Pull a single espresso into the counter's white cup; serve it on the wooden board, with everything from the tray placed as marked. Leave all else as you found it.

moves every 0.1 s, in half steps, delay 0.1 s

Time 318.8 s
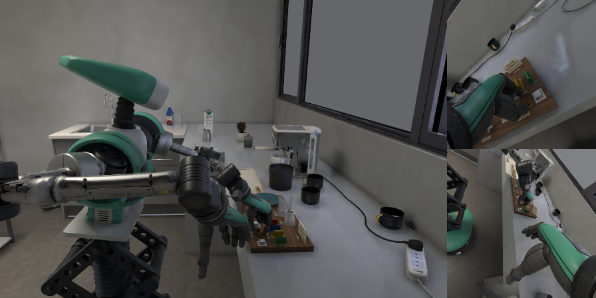C514 R499585378500600500544500590096t515488623i521606624m504606625r487607622l472604602e409542354 L533622465502600500400502493004t515467624i516440625m506456565r490459558l478459552e484586546

hold
hold
Lt501496499i500504499r500499500
Lt500499500i500501500
Lt500501500i500499500r500501500
Lt500502500i500499500r500501500
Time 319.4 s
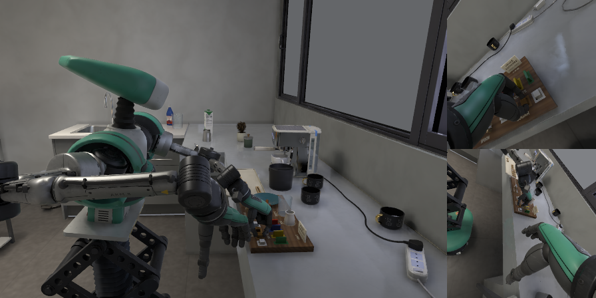C514 R499585378500600500544500590096t515488623i521606624m504606625r487607622l472604602e409542354 L533623465502600500400502493004t516467624i515439625m506456565r490458558l478459552e484586546

Lt500502500i500498500
Lt500503500i500498500
Li500498500
hold
L499496501t500502500
L498480507t500502500
L499456514t500501500i500499500m500500502r500500502l500501501
L498430528m500502504r500502503e507468523
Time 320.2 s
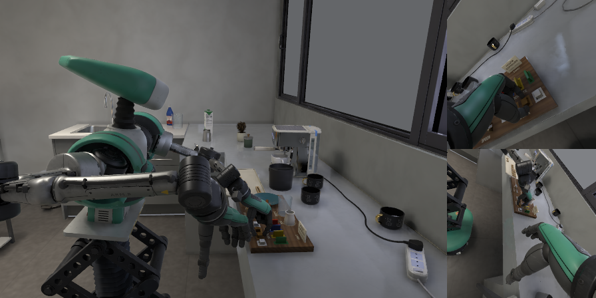C514 R499585378500600500544500590096t515488623i521606624m504606625r487607622l472604602e409542354 L533621466502600500400502493010t515472624i516436625m506456565r490459558l478459552e485585547

L498412540m500503504r500501506l500502505e507460532
L497408545i499499500m500502504e504460534
L496416541m500500502
L498436531m500500502r500500502l501500502
L499460520m500500502r500500502l501500502
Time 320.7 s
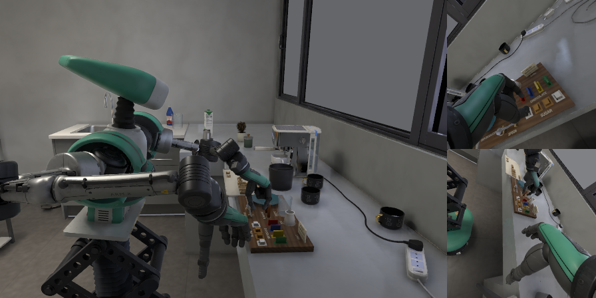C514 R499585378500600500544500590096t515488623i521606624m504606625r487607622l472604602e409541354 L532600476502600500400502493010t515472624i515434625m506458570r490460564l478461557e486576555

L500480508m500500502
Ll500500502
Lm500499501
Lm500499501
Lm500498502
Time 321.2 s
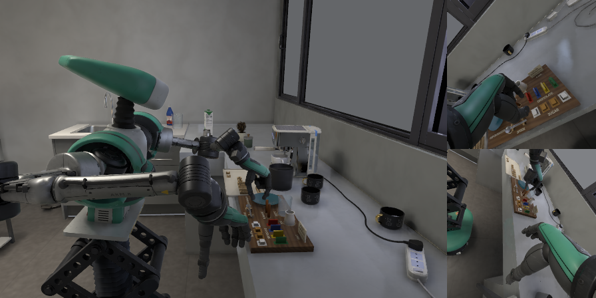C514 R499585378500600500544500590096t515488623i521606624m504606625r487607622l472604602e409541354 L532596478502600500400502493010t515472624i515434625m506458572r490460566l479461559e486575555

Lt499508502i500490501m499498506r500500501
Lt498528502i499469498m498487526r499498515l500501504
Lt498545495i503453491m497453541r496476541l499494529
Lt500553483i504450483m497422530r494436545l495460545
Lt501538482i504469486m498425508r497419525l488422526
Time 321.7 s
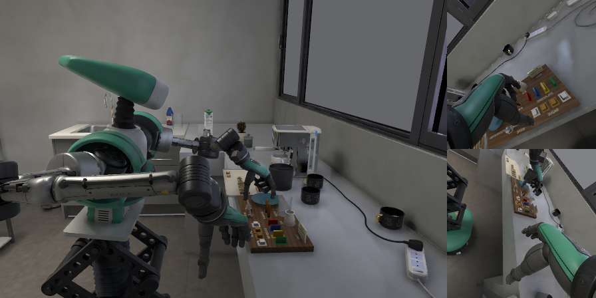C514 R499585378500600500544500590096t515488623i521606624m504606625r487607622l472604602e409541354 L532596478502600500400502493077t513506624i516396621m504431610r488451596l479461578e486575555

Lt501521485i504482489m501455492r499438501l490425499
Lr503471492l496453478
Lt501503497m501496498r502486492l501484485
Lt501501499
Ll500496495 B505499501
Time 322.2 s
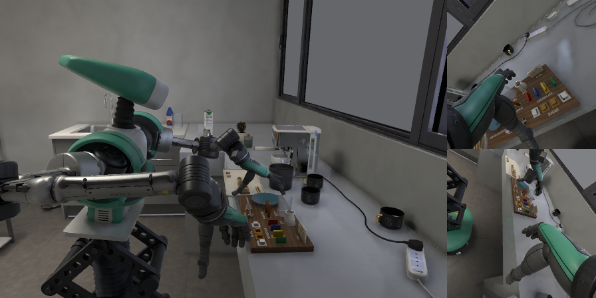C514 R499585378500600500544500590096t515488623i521606624m504606625r487607622l472604602e409541354 L532596478502600500400502493096t515536606i521371607m504370608r487371605l469377586e486575555

Ll500498497 B513498502
B523496503
B531495504
B536493505
B537493505
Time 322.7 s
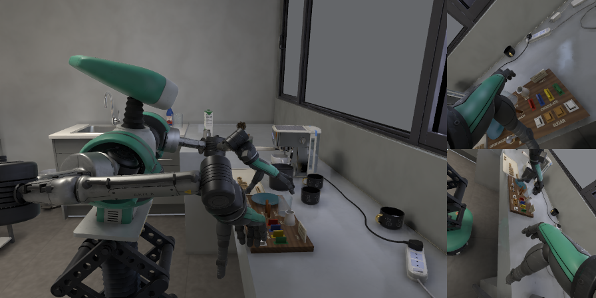C514 R513585378500600500543500590096t515488623i521606624m504606625r487607622l472604602e422541352 L544596478502600500400502492096t515536606i521371607m504369608r488370604l470377586e497575555

B535494505
B531495505
B525496504
B516497502
hold
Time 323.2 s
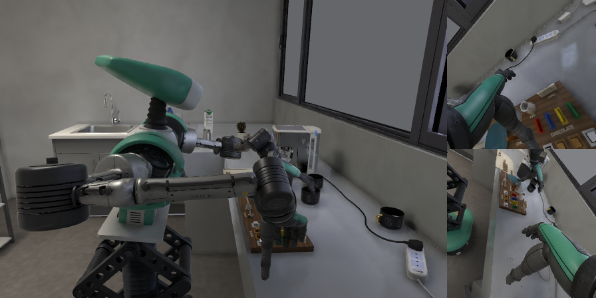C514 R530585378500600500542500591096t515488623i521606624m504606625r487607622l472604602e439541351 L559596479501600500400501490096t515536606i521370607m504369608r488370604l470377586e511575555

hold
hold
L496498501
hold
hold
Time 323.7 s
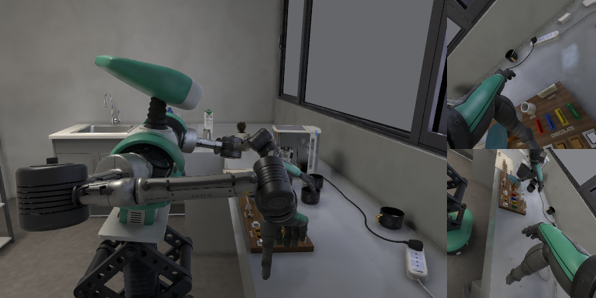C514 R529585378500600500542500591096t515488623i521606624m504606625r487607622l472604602e439541351 L558596479502600500400502491096t515536606i521370607m504369608r488370604l470377586e510575555

hold
hold
L497498503t500500501i500501501m500501501r500500501l500500499
L499492511499494496500t500494506i500507506m500507506r500506506l502506507
L503486521498486491500t500488510i500512510m500512510r500512510l502511511
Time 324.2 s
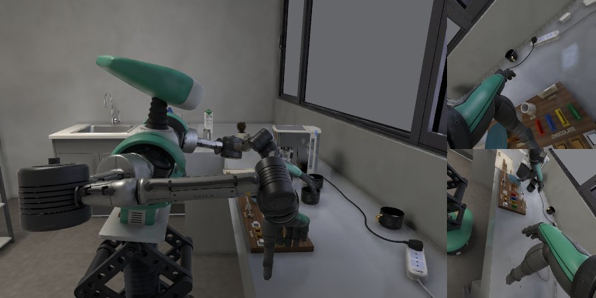C514 R529585378500600500542500591096t515488623i521606624m504606625r487607622l472604602e439541351 L559596479502600500400502490096t515536607i521371608m504370609r488369605l470378587e511575555

L505484536496476487500t500488509i500513510m500513510r500513510l501511510
L504486547497470484500t500491506i500513509m500513509r500513509l500505504
L505486554497468481500t500494503i500507504m500506503r500505504l500503502
L504488555497466481500t500496502i500505503m500505503r500505503
L505490554497466481500t500496502
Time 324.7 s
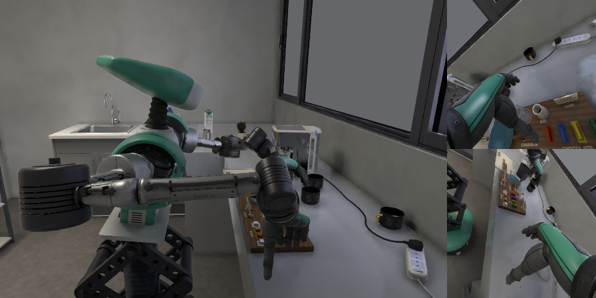C514 R529585378500600500542500591096t515488623i521606624m504606625r487607622l472604602e439541351 L560592490516599499407515467096t515522618i521388621m504387621r488386618l473392600e508575560

L505490554497466481500t500499502m500500501
L505490554497466481500t500501499i500503501m500502501e490496522
L505490554495466480500t500502499i501500500m500501500e490484525
L505490557495466480500t500498501l499499499e491462532
L505490563495466480500e489442539
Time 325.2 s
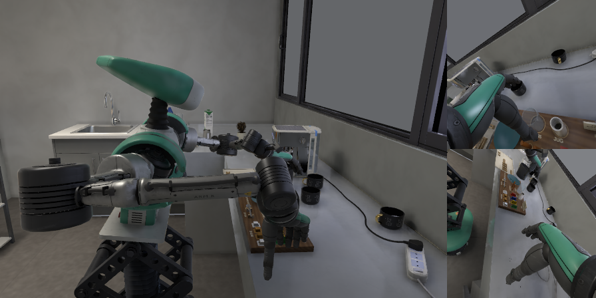C514 R529585378500600500542500591096t515488623i521606624m504606625r487607622l472604602e439541351 L563589505535594503427529437096t515520619i521390622m504389623r488388619l473394601e505573568

L503492567495468480500m500499500l499497498e485438540
L505492568493468480500e481444539
L503492572493468480500t500499500e478456536
L504492577493468480500l500498499e474468537
L504492582490468480500e468482539
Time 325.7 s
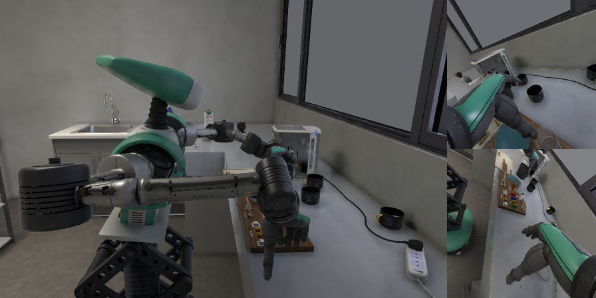C514 R529585378500600500542500591096t515488623i521606624m504606625r487607622l472604602e439541351 L564587524550586509455535418096t515517621i522389622m504388623r488388619l472393600e500560578

L502490587488470478500l500498498e462494542
L500492594488470478500e455504546
L500494599487472477500e448506547
L500496602487472477500e444506545
L497498602489472475500e444508542
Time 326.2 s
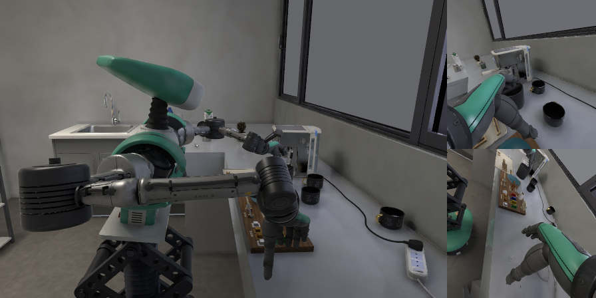C514 R529585378500600500542500591096t515488623i521606624m504606625r487607622l472604602e439541351 L565585546562577514482532407096t515517620i522389622m504388623r488388619l472391599e491560587

L497500599489470475500e450508534
L497508596488468478500e459512523
L499508592490468480500e465508518
L498512588491468481500e474506513
L498518582492466483500e484508509
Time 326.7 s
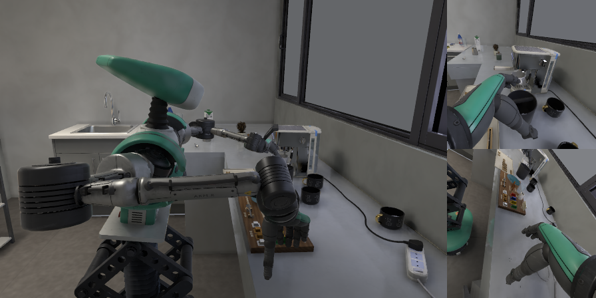C514 R529585378500600500542500591096t515488623i521606624m504606625r487607622l472604602e439541351 L565586573572564527517522404096t515517620i522389622m504388623r488388619l472391598e477562596

L498518579492464483500e490512504
L499520576492464483500e496508501
L496522573494464484500
L496524571495464486500
L499524568495464486500
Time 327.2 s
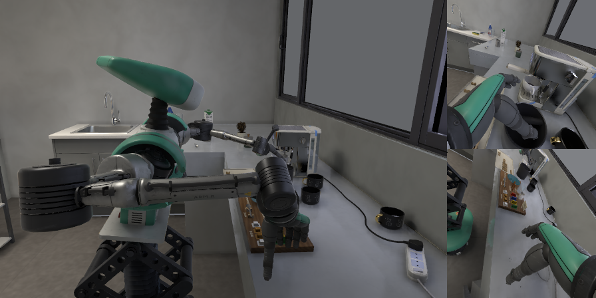C514 R529585378500600500542500591096t515488623i521606624m504606625r487607622l472604602e439542351 L565591592570557544546512412096t515517620i522389622m504388623r488388619l472391598e475564597

L498526566495464486500
L499526565494464487500e509536489
L499526565494464487500e509556484
L499530565494464487500e513562478
L500530567494464487500e517560474
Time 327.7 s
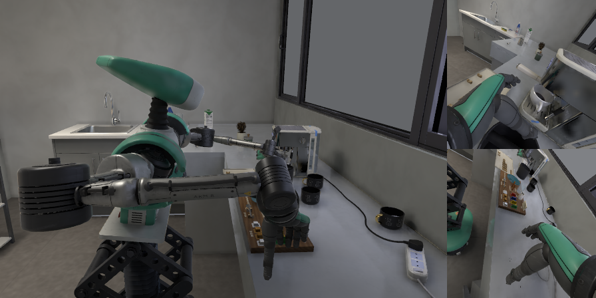C514 R529585378500600500542500591096t515488623i521606624m504606625r487607622l472604602e439541351 L564598612558552563574499433096t515517620i522389622m504388623r488388619l472391598e478575593

L502530565495464488500e520554469
L502526557496472490500e520542471
L503518543498480491500e518526476
L503510524499490496500
L501502507501496499500
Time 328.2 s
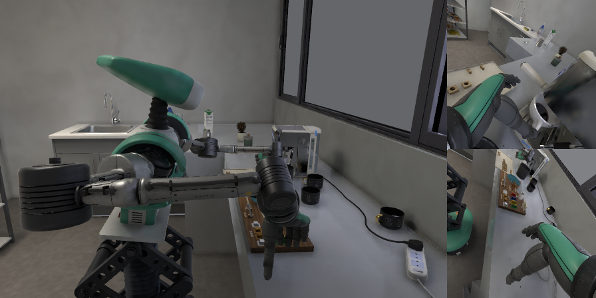C514 R529585378500600500542500591096t515488623i521606624m504606625r487607622l472604602e439541351 L564604625546550573587490452096t515517620i522389622m504388623r488388619l472391598e483584587

hold
hold
hold
hold
L512502511e509508492
L523506523e518514481
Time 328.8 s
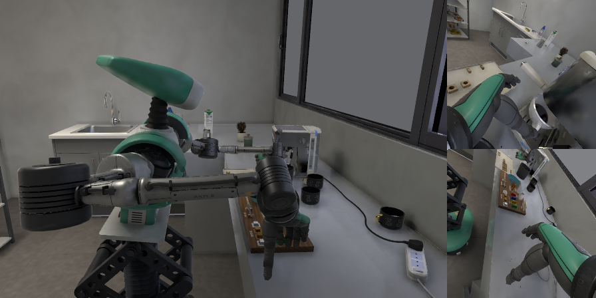C514 R529585378500600500542500591096t515488623i521606624m504606625r487607622l472604602e439541351 L565604625546550574587491452096t515517620i522389622m504388623r488388619l472391598e483584587

L531512529e527514473
L534512532e530508471
L534512532
L529512530
L527510527
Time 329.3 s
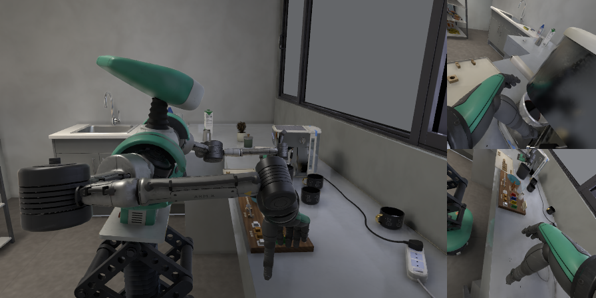C514 R529585378500600500542500591096t515488623i521606624m504606625r487607622l472604602e439542351 L573607633546550574587491452096t515517620i522389622m504388623r488388619l472391598e491586579

L525510526
L524508524
L520508522
L512506513
hold
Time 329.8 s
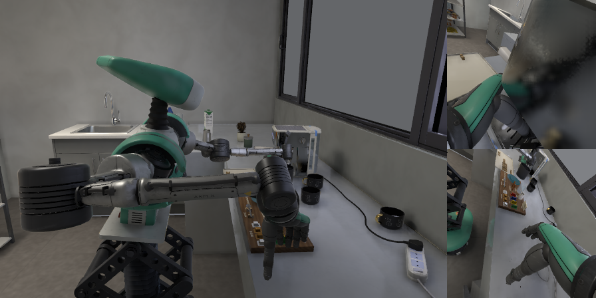C514 R529585378500600500542500591096t515488623i521606624m504606625r487607622l472604602e439542351 L578610639546550573587490452096t515517620i522389622m504388623r488388619l472391598e497583574

hold
hold
Lt500497502i499504502m500503502r500503502l500503503
Lt500492504i499509504m500509503r500508503l500507505
Lt500488503i500513503m500513502r500512502l500510506
Lt500487502i500512502m500512501r500512501l500509505
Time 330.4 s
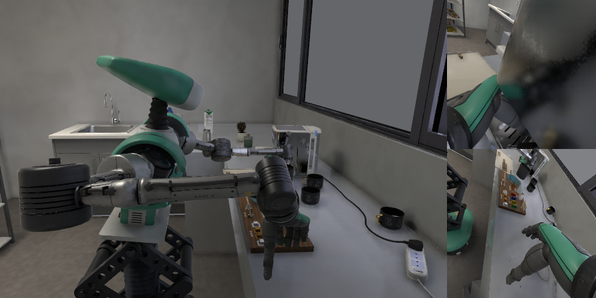C514 R529585378500600500542500591096t515488623i521606624m504606625r487607622l472604602e439542351 L579611639546550573587490452096t515515622i521393624m504392624r488391620l472394601e498583573

Lt500502499i500497499m500512500r500511500
Lt500508498m500512500r500513500
Li500493499m500512500r500513500l500501501
Lt500499500i500508502m500499500r500501500l500504502
Lt500483504i500515503m500498500
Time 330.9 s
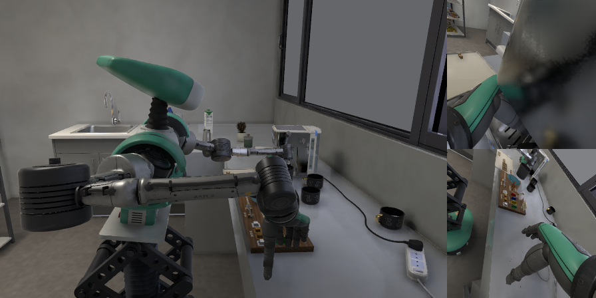C514 R529585378500600500542500591096t515488623i521606624m504606625r487607622l472604602e439542351 L579611639546550573587490452096t515515622i521393624m504410626r488413621l472402606e498583573

Lt500472504i500518503m500500499
L499498499t500471504i500512502m500505500
L495492491i500511501
L486486481t502476503i499512501m500503500
L470484473t504476503i499512501m500502500
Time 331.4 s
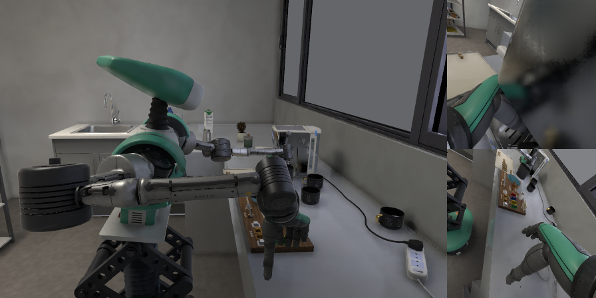C514 R529585378500600500542500591096t515488623i521606624m504606625r487607622l472604602e439542351 L578610638546550573587490452089t513510623i521401626m504410625r488408621l472406608e496584575

L452486470
L438490472500502500500e433538539
L429494475500506500500e422546535
L429494472500516500500e410546535
L437490468500526500500e402538534
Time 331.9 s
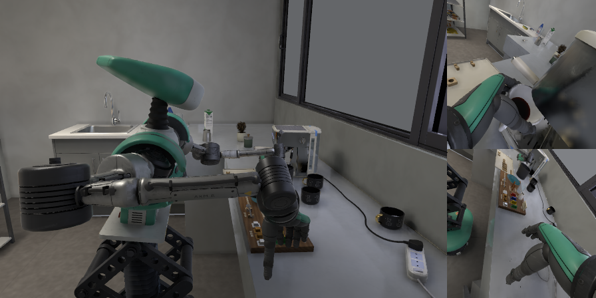C514 R529585378500600500542500591096t515488623i521606624m504606625r487607622l472604602e439541351 L567608631548550572586490450089t514510623i521401626m504410625r488408621l472406608e483591583

L447486467500534500500e402530528
L455484468500538500500e405524523
L462486467501540499500t504476503i500512501e410520516
L468486467501540499500e413520508
L471486470501540499500e418512504
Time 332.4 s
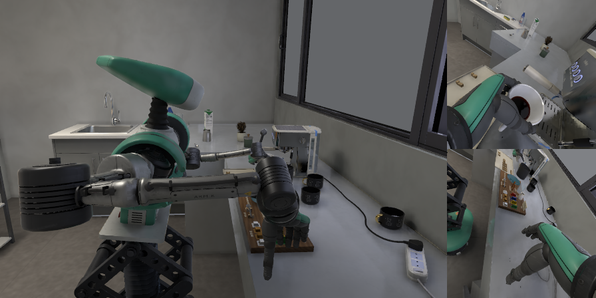C514 R529585378500600500542500591096t515488623i521606624m504606625r487607622l472604602e439542351 L553605622569549553564490424089t515510623i521401626m504410625r488408621l472406608e454600590

L473486473500540500500
L475488472500540500500
L476488470500540500500
L478490469500538500500
L479488470500538500500
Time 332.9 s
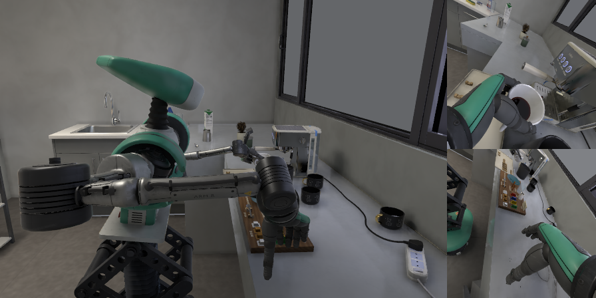C514 R529585378500600500542500591096t515488623i521606624m504606625r487607622l472604602e439541351 L548602613584549525533491406089t515510623i521401626m504410625r488408621l472406608e434597592

L479488468500540500500i500511501
L481488464500540500500
L482490462500540500500
L484490458500538500500e448494484
L487490453500538500500e454488487
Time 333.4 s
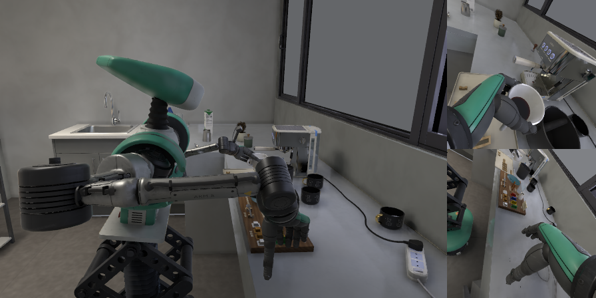C514 R529585378500600500542500591096t515488623i521606624m504606625r487607622l472604602e439541351 L543600603587550494498491400089t515510623i521401626m504410625r488408621l472406608e418596588

L490490447499540499500e459484491
L493492442499540499500e468482494
L495494435500540500500e476480500
L500494428500538500500e487478506
L503498425500536500500e495476512
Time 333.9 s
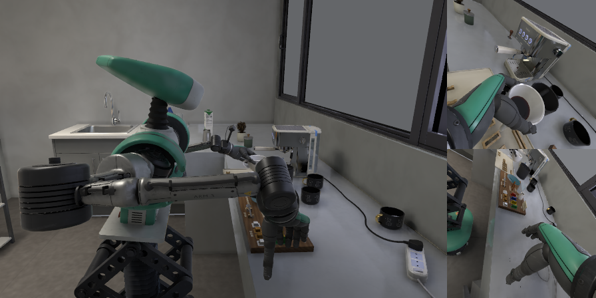C514 R529585378500600500542500591096t515488623i521606624m504606625r487607622l472604602e439541351 L541598586579550464463492407089t515510623i521401626m504410625r488408621l472406608e411592587

L506500422500534500500e503476516
L508502425500534500500e509474519
L510504424500536500500e516470524
L510508424500538500500e520466528
L511510426500540500500e528462531
